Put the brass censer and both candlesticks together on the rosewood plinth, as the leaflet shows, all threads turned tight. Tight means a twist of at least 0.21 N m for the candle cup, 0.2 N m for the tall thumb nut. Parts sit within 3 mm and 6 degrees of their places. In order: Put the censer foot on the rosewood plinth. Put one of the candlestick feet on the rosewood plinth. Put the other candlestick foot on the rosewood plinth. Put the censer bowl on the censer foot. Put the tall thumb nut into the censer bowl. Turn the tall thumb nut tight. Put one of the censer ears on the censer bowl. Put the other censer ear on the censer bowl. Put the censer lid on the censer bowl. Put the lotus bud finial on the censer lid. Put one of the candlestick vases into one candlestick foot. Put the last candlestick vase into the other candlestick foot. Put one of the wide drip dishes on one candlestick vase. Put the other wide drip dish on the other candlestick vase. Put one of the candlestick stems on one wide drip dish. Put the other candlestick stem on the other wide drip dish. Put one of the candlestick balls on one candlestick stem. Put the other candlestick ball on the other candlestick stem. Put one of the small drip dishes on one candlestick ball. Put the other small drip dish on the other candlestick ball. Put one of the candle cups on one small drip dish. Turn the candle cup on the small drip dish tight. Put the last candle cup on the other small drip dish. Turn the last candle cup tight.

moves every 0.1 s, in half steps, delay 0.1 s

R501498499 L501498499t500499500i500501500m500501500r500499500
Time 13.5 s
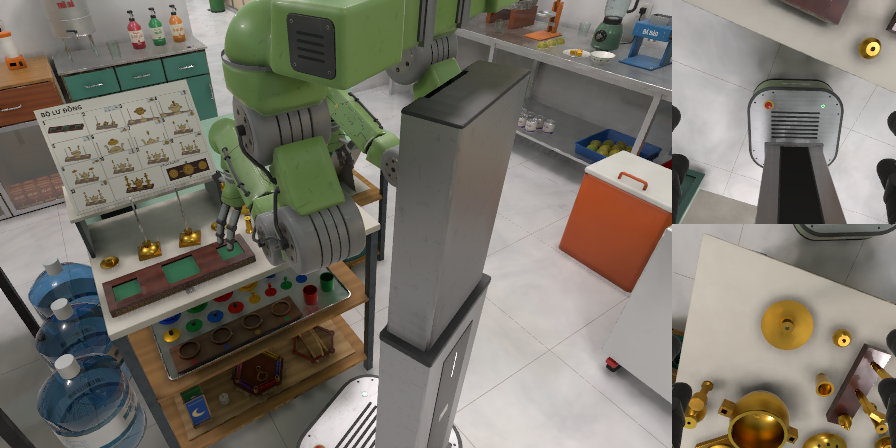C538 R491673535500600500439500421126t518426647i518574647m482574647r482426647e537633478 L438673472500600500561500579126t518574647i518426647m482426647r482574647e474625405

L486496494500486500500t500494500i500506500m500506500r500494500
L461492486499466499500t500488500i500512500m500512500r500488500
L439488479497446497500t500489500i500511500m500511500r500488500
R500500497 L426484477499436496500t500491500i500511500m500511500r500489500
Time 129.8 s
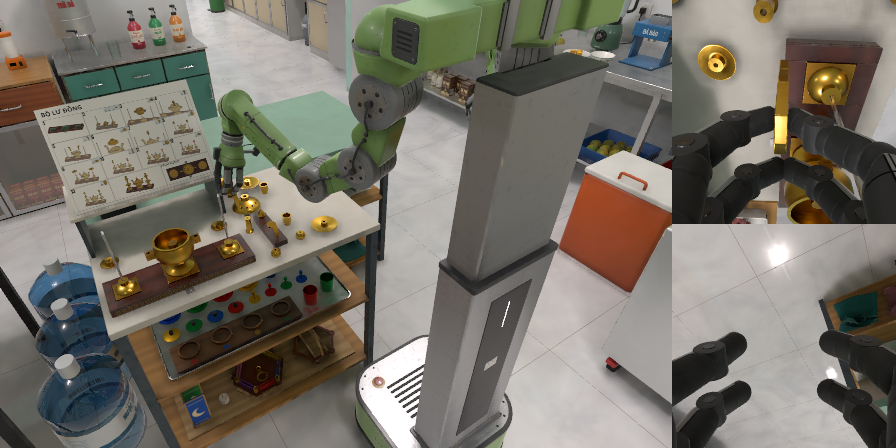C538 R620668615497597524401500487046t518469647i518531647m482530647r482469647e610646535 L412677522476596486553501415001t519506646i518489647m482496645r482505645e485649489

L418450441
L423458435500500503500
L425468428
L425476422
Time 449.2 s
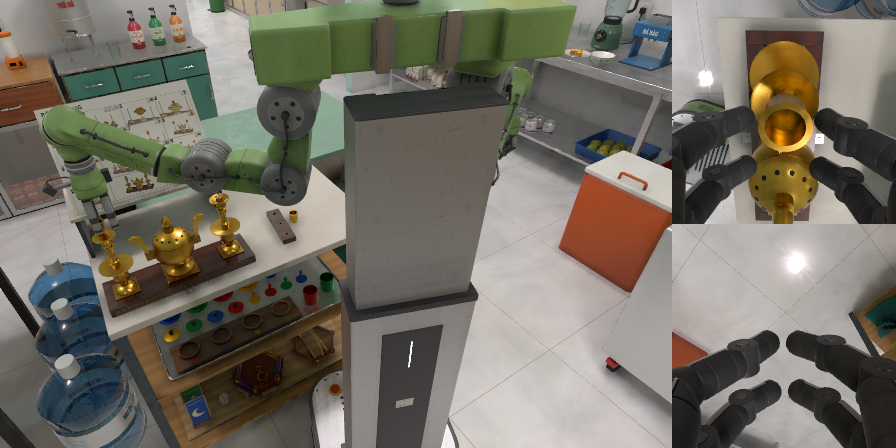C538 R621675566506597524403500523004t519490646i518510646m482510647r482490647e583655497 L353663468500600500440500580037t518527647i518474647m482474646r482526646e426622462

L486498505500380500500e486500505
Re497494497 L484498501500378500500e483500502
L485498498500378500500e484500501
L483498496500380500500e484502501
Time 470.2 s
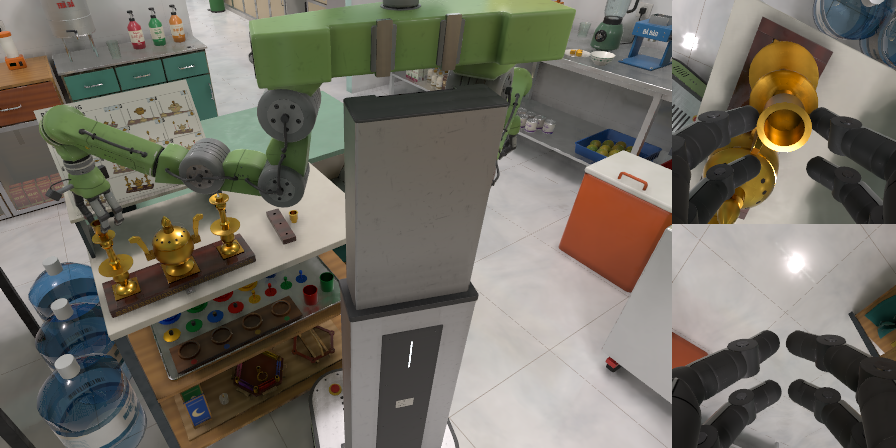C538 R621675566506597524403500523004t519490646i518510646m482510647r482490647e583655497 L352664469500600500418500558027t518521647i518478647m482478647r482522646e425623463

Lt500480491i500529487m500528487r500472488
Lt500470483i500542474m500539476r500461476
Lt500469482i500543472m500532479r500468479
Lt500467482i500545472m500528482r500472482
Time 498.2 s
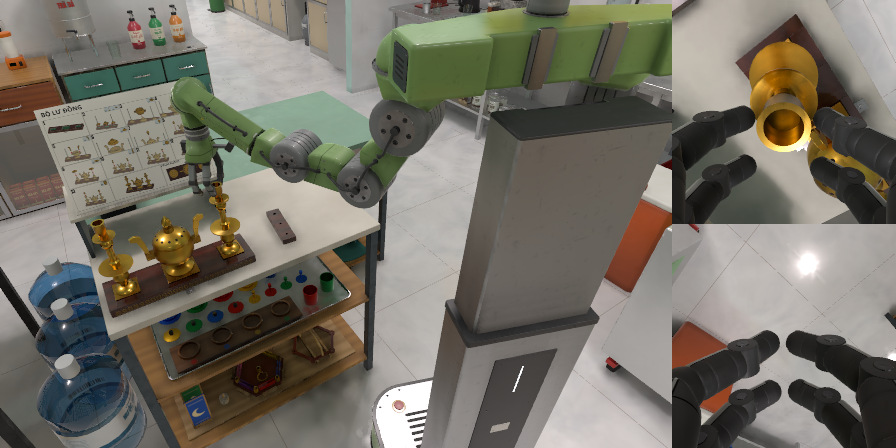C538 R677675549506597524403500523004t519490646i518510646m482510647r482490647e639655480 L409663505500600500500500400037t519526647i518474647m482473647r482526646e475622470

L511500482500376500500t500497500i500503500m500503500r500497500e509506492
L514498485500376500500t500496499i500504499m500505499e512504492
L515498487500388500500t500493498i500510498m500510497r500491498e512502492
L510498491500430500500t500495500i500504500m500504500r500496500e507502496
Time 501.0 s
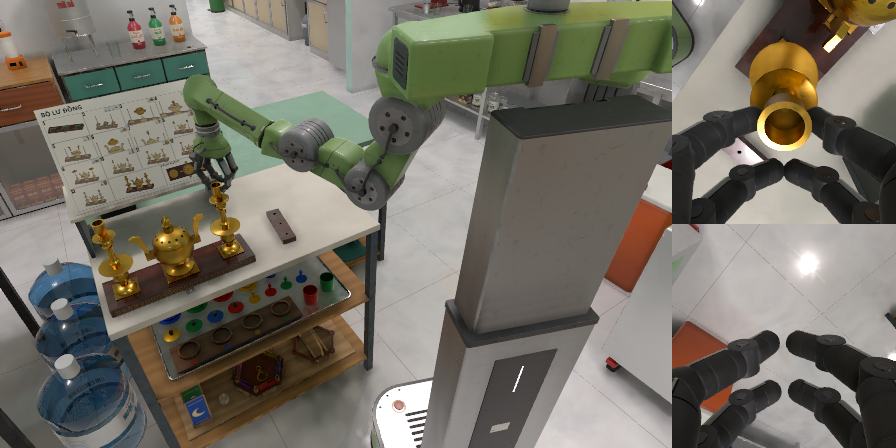C538 R677675549506597524403500523004t519490646i518510646m482510647r482490647e639655480 L415663509500600500409500542024t519520647i518480646m482493643r482508643e481615470

Re501502501 L514500482500622500500e512502489
L510498481500624500500e509502489
L505498479500624500500e505504490
Re501502501 L500498479500624500500e500500492
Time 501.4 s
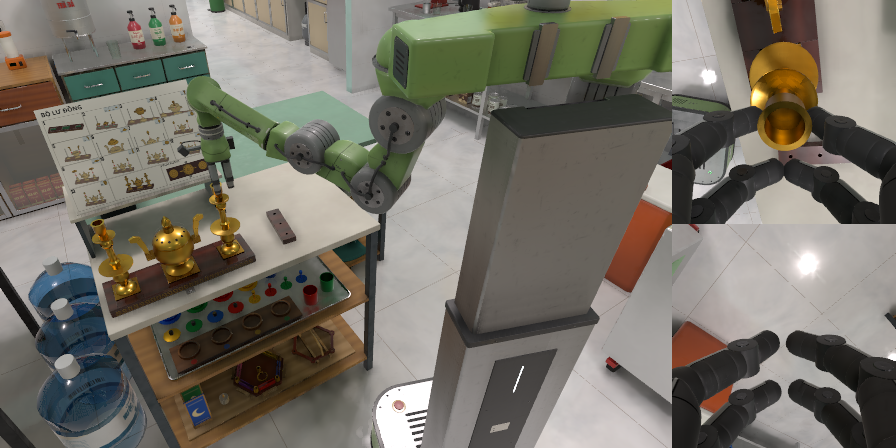C538 R677675549506597524403500523004t519490646i518510646m482510647r482490647e639655480 L418663506500600500475500597024t519520647i518480646m482493643r482508643e483616468

L495498480500624500500t500492497i500509497e499498493
Re501502501 L494498481500624500500t500498499i500503499m500501500r500499500e496494496
L491498484500612500500t500501500i500499500m500499500r500501500e496496496
L494498490500570500500t500501500i500499500m500498500r500502500e496496498
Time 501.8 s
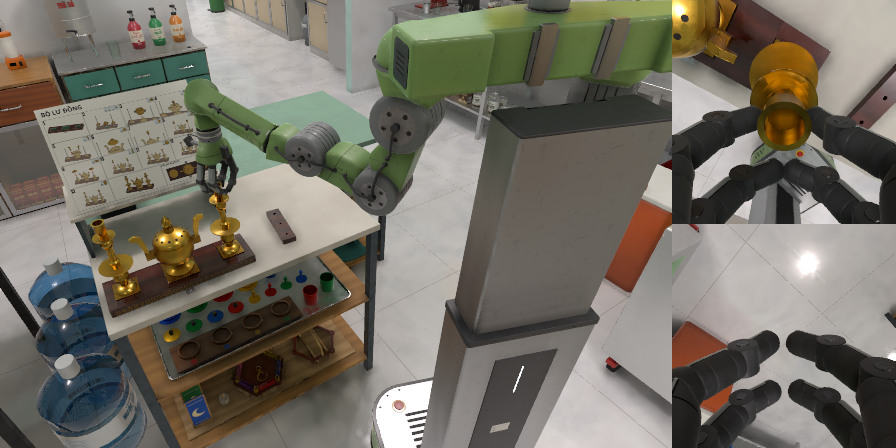C538 R677675549506597524403500523004t519490646i518510646m482510647r482490647e639656480 L417663502500600501559500581025t519520647i518479646m482493643r482508643e484616466

Lt500502500i500498500m500497500r500503500e500498500
Lt500502500i500498500m500497500r500503500
Lt500506500i500494500m500490502r500510502
Li500495500m500486503r500513503
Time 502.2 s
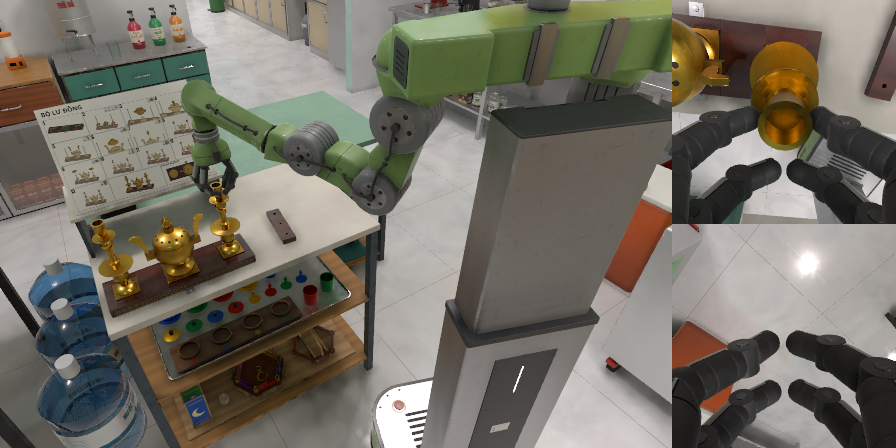C538 R677675549506597524403500523004t519490646i518510646m482510647r482490647e639656480 L416663501500600500581500559030t519523647i518477647m482491643r482510643e483615466

Lt499502500i500498500m500487503r500512503
L503500500500498500500m500491502r500508502
L505500503499462501500m500495501r500505501
L511500509499416501500
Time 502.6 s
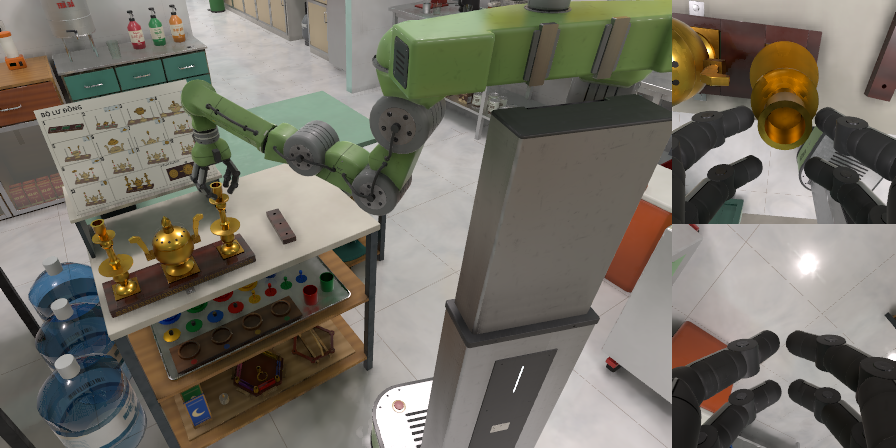C538 R677675549506597524403500523004t519490646i518510646m482510647r482490647e639656480 L416663501500600500580500560038t518527647i518473647m482477646r482523646e483615466

L512498513500386500500m500498500
L510498515500376500500
L506498516500376500500r500501500
L502500517500376500500
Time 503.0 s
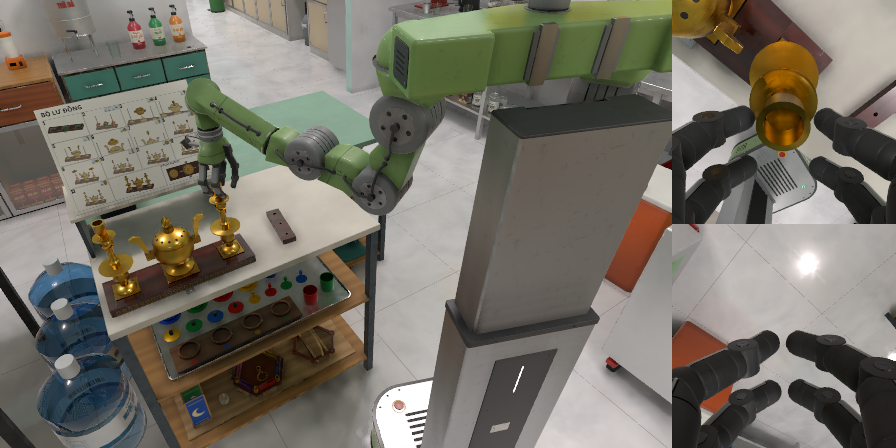C538 R677675549506597524403500523004t519490646i518510646m482510647r482490647e639656480 L418663504500600500522500598037t518526647i518473647m482474646r482526647e483619468

L496500517501378501500e488514513
L492498515501378501500e488506513
L489498512500376500500e487500512
L487498509500376500500e484496512
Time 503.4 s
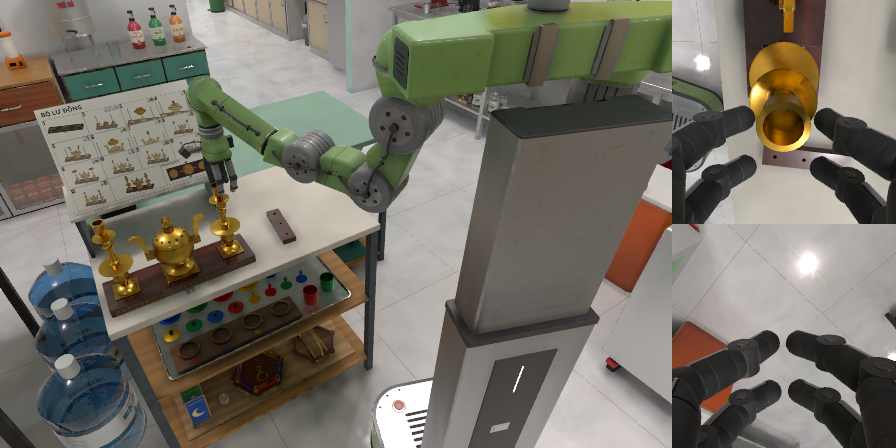C538 R677675549506597524403500523004t519490646i518510646m482510647r482490647e639656480 L417663508500600500439500580037t518526647i518473647m482474646r482526647e481622470

Re499494499 L486498505500376500500e484500509
L483498502501376501500e485502508
L483498496501376501500e486502505
L483498493500376500500e486502502
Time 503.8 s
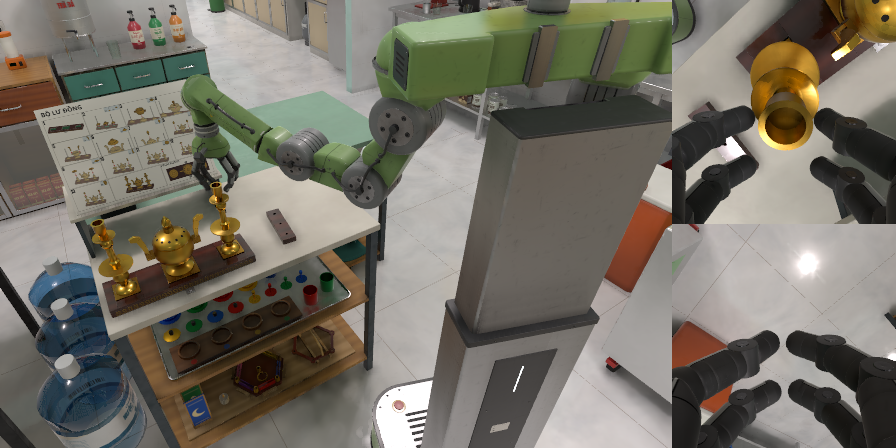C538 R677675550506597524403500523004t519490646i518510646m482510647r482490647e639655480 L414663510500600500400500504037t518526647i518473647m482474646r482526647e477622472

L486496491500378500500e487500501
Re501498501 L487498488500376500500e489502499
L491498484500376500500e495500494
L494498481501376501500e498500491
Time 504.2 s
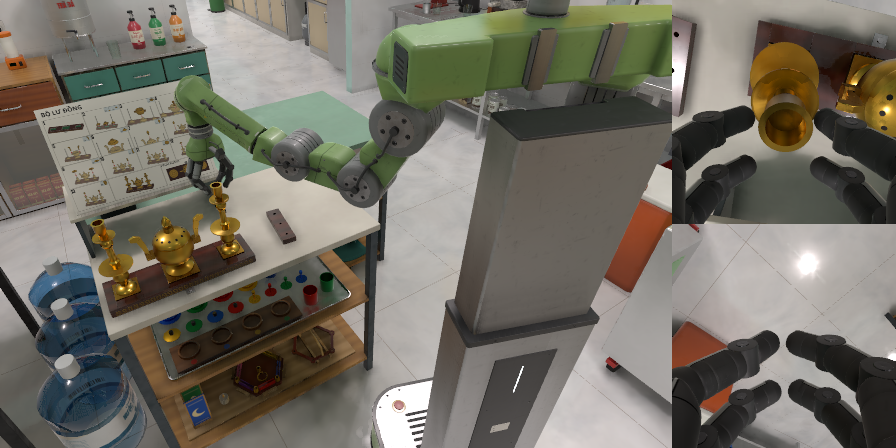C538 R677675549505597524403500523004t519490646i518510646m482510647r482490647e639655480 L410663508500600500433500425037t518526647i518473647m482474646r482526647e475622472

L497498479499376501500e502502490
L500498479500378500500e503500492
L505498482500378500500e505502490
L510498481500378500500t500497499i500502500m500501500r500498500e509504492
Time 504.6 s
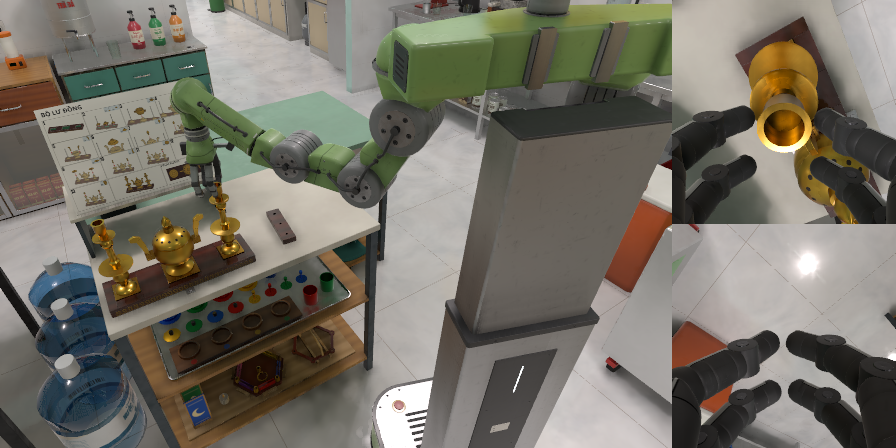C538 R677675549506597524403500523004t519490646i518510646m482510647r482490647e639655480 L409663504500600500515500401037t518526647i518473647m482474646r482526647e475622470

L512498484500376500500i500503499m500503499r500497499e512504492
L515498487501378501500t500493498i500508498m500508498r500492498e513500491
Re500500500 L512498489500416500500t500497500i500503500m500503500r500497500e512498495
L507498493500462500500t500497501i500503501m500503501r500497501e504500499
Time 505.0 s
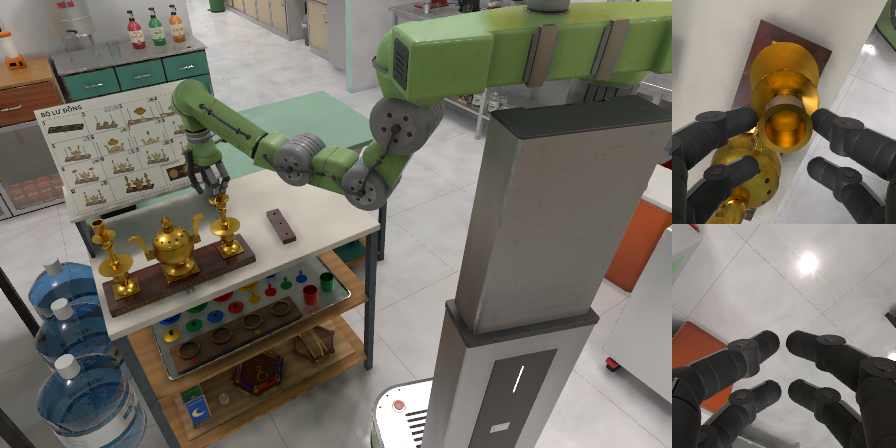C538 R677675549506597524403500523004t519490646i518510646m482510647r482490647e638655479 L411663501500600500585500448030t518523646i518477646m482477646r482523646e477623468

Lt500502501i500498501m500502501r500498501e500502503
Lm500504500r500496500
Lm500504500r500495500
Lt500497499i500503499m500501499r500498499
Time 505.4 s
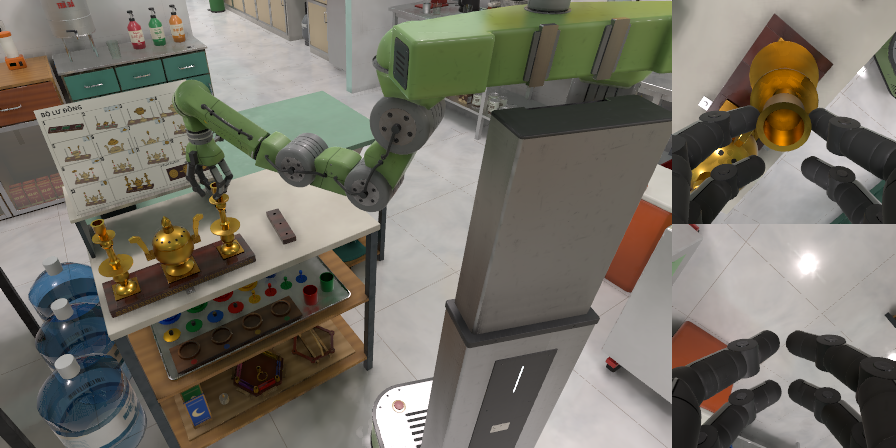C538 R677675549506597524403500523004t519490646i518510646m482510647r482490647e638655480 L412663501500600500593500463030t518523647i518477647m482480646r482519646e478623468

Lt500493498i500509498m500505498r500495498
Lt500496500i500504500m500502500r500499500
Lt500499500i500501500m500499501
Lt500496498i500506498m500503499r500496499
Lt500492497i500511496m500509497r500491497
